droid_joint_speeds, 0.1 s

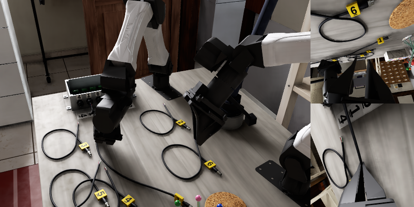R joints 39 29 98 52 118 -31, 391 -164 18, 30 -36 -88, -87 28 -41, 3. L joints 65 -22 130 47 124 27, 230 119 111, 66 -9 -75, 42 87 26, 26. Camera 649 547 603, -46 -69 -55, -84 55 1

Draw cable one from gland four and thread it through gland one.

[-0.05, 0.00, 0.00, 0.00, 0.00, 0.02, 1.00, 0.00, 0.00, 0.00, 0.00, 0.00, 0.00, 0.65]
